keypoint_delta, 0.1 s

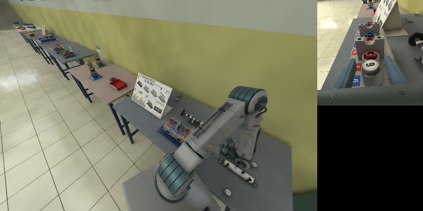R 276 637 339, -73 23 64, 66 0 75, 50. Base. Head -29 45. Camera 778, 0 70 71, 100 0 0

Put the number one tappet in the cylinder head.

R500494500501502499500501499
